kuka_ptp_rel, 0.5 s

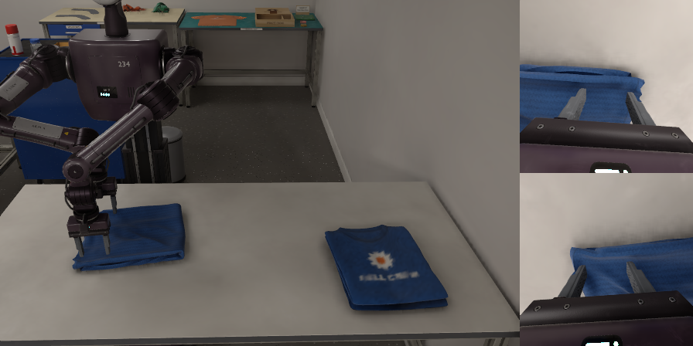R joints 74 25 -112 119 -71 -27 173, 269 -70 850, 0 0 -100, -17 99 0, 65. L joints 90 -5 -127 71 -54 12 -1, 481 -34 850, 0 0 -100, 17 -99 0, 65. Torso joints 803. Base. Camera 1567 455 1753, -87 1 -50, 0 100 1

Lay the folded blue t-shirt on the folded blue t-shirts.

R: PTP_REL {A1 -0.83, A2 0.40, A3 -0.69, A4 -0.95, A5 2.02, A6 -0.98, A7 -2.93}
L: PTP_REL {A1 -1.07, A2 -1.01, A3 -0.80, A4 -1.67, A5 0.00, A6 -0.11, A7 -0.33}
